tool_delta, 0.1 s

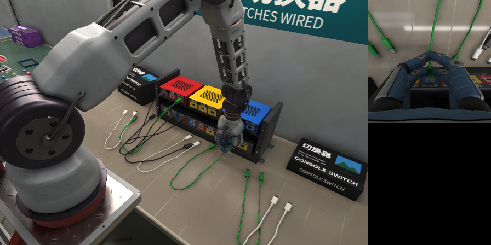R 183 614 674, 1 100 2, -82 0 57, 0, tips 18 -3 146, 18 6 147, -18 12 145, -18 -12 146. Base. Camera 1481, 1 59 80, 100 -2 0

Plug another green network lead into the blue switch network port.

R497500498500500500500t500539467i500448448m500450456r500551455 B500500500
